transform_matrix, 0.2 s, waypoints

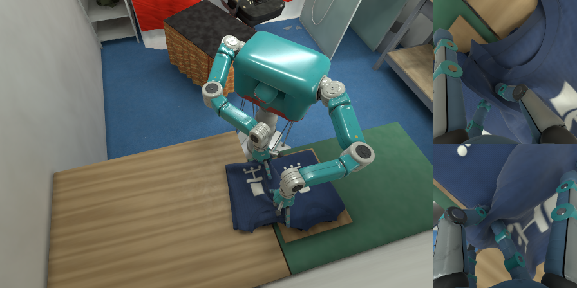R 439 159 94, 5 26 -97, 79 -60 -12, 4, tips 0 -32 122, 85 0 117, 0 -15 117, -76 0 122. L 581 316 95, 19 7 -98, 76 -64 10, 2, tips 0 -9 118, 83 0 119, 0 -24 120, -83 0 119. Base. Camera 971 255 1132, -42 -28 -86, -56 83 0
right matrix: 0.614 0.788 0.049 0.439 0.754 -0.604 0.257 0.159 0.232 -0.121 -0.965 0.094; gripper: 0.004; thumb: 0.000 -0.032 0.122; index: 0.085 0.000 0.117; middle: 0.000 -0.015 0.117; ring: -0.076 0.000 0.122
left matrix: 0.619 0.763 0.185 0.581 0.767 -0.639 0.068 0.316 0.170 0.100 -0.980 0.095; gripper: 0.002; thumb: 0.000 -0.009 0.118; index: 0.083 0.000 0.119; middle: 0.000 -0.024 0.120; ring: -0.083 0.000 0.119
base: 0.000 0.000 0.000

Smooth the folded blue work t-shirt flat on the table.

right matrix: 0.616 0.786 0.042 0.435 0.751 -0.603 0.270 0.163 0.238 -0.135 -0.962 0.096; gripper: 0.000; thumb: 0.000 0.001 0.104; index: 0.086 0.000 0.117; middle: 0.000 -0.043 0.082; ring: -0.075 0.000 0.122
left matrix: 0.618 0.762 0.193 0.577 0.766 -0.639 0.069 0.320 0.176 0.105 -0.979 0.097; gripper: 0.000; thumb: 0.000 -0.030 0.097; index: 0.085 0.000 0.117; middle: 0.000 0.012 0.095; ring: -0.085 0.000 0.117
